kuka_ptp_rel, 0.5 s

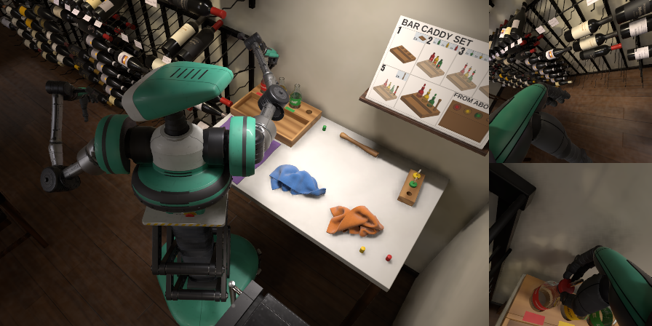R joints 86 22 -57 48 28 -85 63, 728 -292 183, 3 -1 -100, 69 -72 3, 19, tips 14 30 124, 23 63 125, 5 64 124, -10 43 56, -22 42 51. L joints -6 51 48 124 65 -95 3, 384 456 203, 0 0 -100, -100 0 0, 96, tips 15 12 123, 21 -106 124, 4 -106 125, -13 -107 122, -28 -104 102. Torso joints 235. Base. Camera -704 -238 1169, 64 3 -77, 3 -100 -1

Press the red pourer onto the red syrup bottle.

R: PTP_REL {A1 -0.66, A2 0.01, A3 -0.03, A4 0.02, A5 -0.22, A6 0.54, A7 0.33}
R: GRIP(4.3)
